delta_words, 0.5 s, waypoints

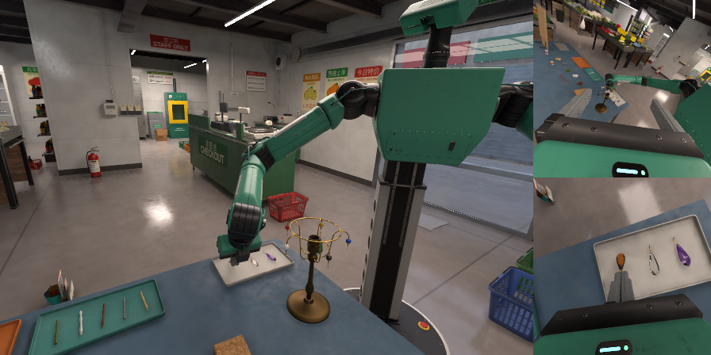R -80 452 655, -18 87 45, 92 -1 39, 1. L 497 -68 375, -89 25 38, 32 -25 91, 110. Camera 496, 1 28 96, 100 -3 0

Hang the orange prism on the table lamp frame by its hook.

R left 9 up 43 near 17 tipnear 3 ccw 38 tipright 2 close 1 L right 0 tipaway 0
